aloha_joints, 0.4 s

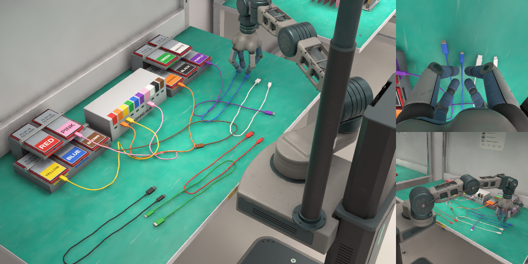R joints 110 -81 69 31 -1 81 -172, 485 -413 63, 0 0 -100, -82 57 0, 24, tips 0 -22 157, 21 0 157, 0 21 157, -21 0 157. Torso joints 562. Base. Camera -368 1107 1201, 44 -63 -64, -82 -58 0
[1.915, -1.422, 1.200, 0.534, -0.014, 1.411, -3.010, 0.15, 0.000, -0.022, 0.157, 0.021, 0.000, 0.157, 0.000, 0.021, 0.157, -0.021, 0.000, 0.157, 0.562, 0.000, 0.000, 0.000]

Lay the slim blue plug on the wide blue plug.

[1.843, -1.306, 1.319, 0.418, -0.012, 1.406, -3.050, 0.15, 0.000, -0.021, 0.157, 0.022, 0.000, 0.157, 0.000, 0.022, 0.158, -0.022, 0.000, 0.157, 0.562, 0.000, 0.000, 0.000]
